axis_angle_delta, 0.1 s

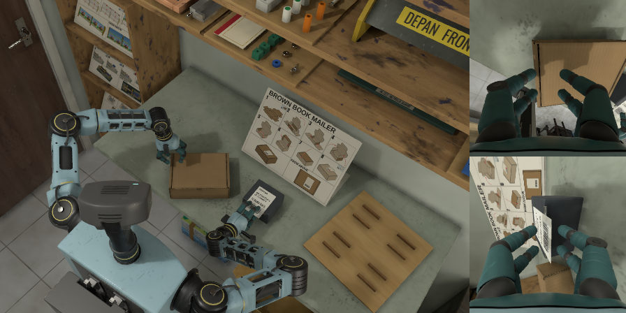R 521 -116 77, 94 -7 -34, -34 2 -94, 30, tips 18 -23 131, 19 23 131, -19 23 131, -19 -23 131. L 525 236 134, 9 -14 -99, 55 -82 17, 34, tips 18 25 131, 19 -25 131, -19 -25 131, -19 25 131. Base. Camera -214 -443 1541, 50 28 -82, 54 -84 4

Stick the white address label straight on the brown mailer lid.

right position: 0.0 0.0 0.1; rotation: -0.52 -0.85 -0.03 0.1; gripper: 2.7; thumb: 0.0 0.3 0.0; index: 0.0 -0.3 0.0; middle: 0.0 -0.2 0.0; ring: 0.0 0.2 0.0
left position: 0.0 0.0 0.0; gripper: 3.4; thumb: 0.0 0.0 0.0; index: 0.0 0.0 0.0; middle: 0.0 0.0 0.0; ring: 0.0 0.0 -0.1
base: 0.0 0.0 0.0
